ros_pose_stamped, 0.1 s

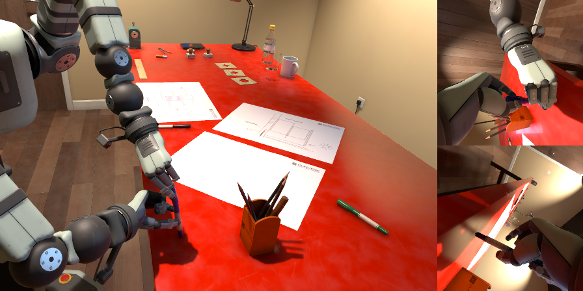R 540 93 64, 58 72 -39, -77 64 3, 15, tips 13 20 105, 13 59 106, 5 36 62, -9 34 56. L 538 91 126, 41 27 -87, -70 70 -11, 2, tips 13 -29 104, 13 -50 105, 6 -38 52, -8 -37 46. Camera 845 -316 525, -40 77 -50, 87 50 7
right_pose: {position: {x: 0.5404, y: 0.0927, z: 0.0641}, orientation: {x: -0.347, y: 0.760, z: 0.247, w: 0.492}}
right_gripper: {position: 0.0155}
right_thumb: {thumb_x: 0.0128, thumb_y: 0.0195, thumb_z: 0.1045}
right_index: {index_x: 0.0130, index_y: 0.0588, index_z: 0.1055}
right_middle: {middle_x: 0.0053, middle_y: 0.0364, middle_z: 0.0624}
right_ring: {ring_x: -0.0085, ring_y: 0.0339, ring_z: 0.0556}
left_pose: {position: {x: 0.5375, y: 0.0913, z: 0.1257}, orientation: {x: -0.382, y: 0.889, z: 0.048, w: 0.249}}
left_gripper: {position: 0.0023}
left_thumb: {thumb_x: 0.0134, thumb_y: -0.0292, thumb_z: 0.1042}
left_index: {index_x: 0.0131, index_y: -0.0502, index_z: 0.1050}
left_middle: {middle_x: 0.0056, middle_y: -0.0380, middle_z: 0.0523}
left_ring: {ring_x: -0.0083, ring_y: -0.0366, ring_z: 0.0463}

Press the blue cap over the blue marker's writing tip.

right_pose: {position: {x: 0.5434, y: 0.0945, z: 0.0622}, orientation: {x: -0.347, y: 0.760, z: 0.247, w: 0.492}}
right_gripper: {position: 0.0157}
right_thumb: {thumb_x: 0.0128, thumb_y: 0.0196, thumb_z: 0.1045}
right_index: {index_x: 0.0132, index_y: 0.0588, index_z: 0.1050}
right_middle: {middle_x: 0.0053, middle_y: 0.0364, middle_z: 0.0625}
right_ring: {ring_x: -0.0086, ring_y: 0.0338, ring_z: 0.0551}
left_pose: {position: {x: 0.5377, y: 0.0914, z: 0.1256}, orientation: {x: -0.382, y: 0.889, z: 0.048, w: 0.249}}
left_gripper: {position: 0.0002}
left_thumb: {thumb_x: 0.0139, thumb_y: -0.0401, thumb_z: 0.1004}
left_index: {index_x: 0.0150, index_y: -0.0404, index_z: 0.1020}
left_middle: {middle_x: 0.0056, middle_y: -0.0380, middle_z: 0.0522}
